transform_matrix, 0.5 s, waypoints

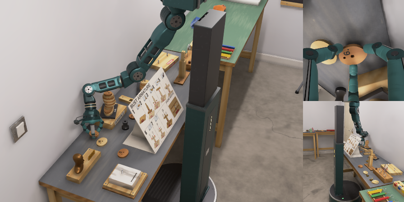R 363 359 33, 0 -1 -100, 61 -79 1, 46, tips 0 -32 152, 27 15 151, -27 16 151. Base. Camera -664 1644 1409, 38 -72 -58, -88 -47 0
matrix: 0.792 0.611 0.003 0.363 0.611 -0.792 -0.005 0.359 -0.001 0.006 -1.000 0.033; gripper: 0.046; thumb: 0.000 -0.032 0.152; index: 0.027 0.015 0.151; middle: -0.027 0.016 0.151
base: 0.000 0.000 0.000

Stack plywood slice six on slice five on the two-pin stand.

matrix: 0.785 0.620 0.009 0.363 0.620 -0.785 -0.003 0.359 0.005 0.008 -1.000 0.047; gripper: 0.031; thumb: 0.000 -0.023 0.149; index: 0.015 0.008 0.147; middle: -0.015 0.009 0.147
base: 0.000 0.000 -0.001
